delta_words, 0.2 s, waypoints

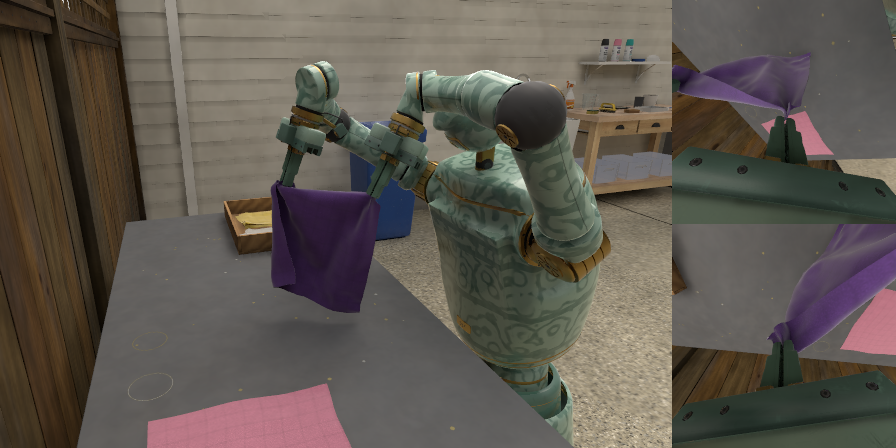R -106 248 993, -32 94 -7, 58 14 -81, 2. L 76 251 908, -43 89 -15, 81 31 -50, 2. Base. Camera 563, 0 33 94, 100 0 0

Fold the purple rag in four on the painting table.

R left 2 up 4 near 1 tipnear 2 cw 8 tipright 3 open 1 L up 3 near 2 cw 1 open 1
